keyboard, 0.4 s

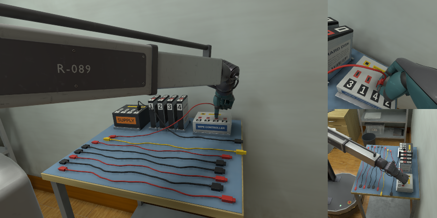R 201 308 793, -20 98 4, 43 5 90, 0, tips 14 38 121, 16 62 122, 7 32 70, -8 29 64, -17 31 57. Base. Camera 386, -3 31 95, 100 9 0

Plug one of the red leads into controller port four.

> d1 r4 thumb -4 -24 15 index -5 26 13 little -1 0 -1
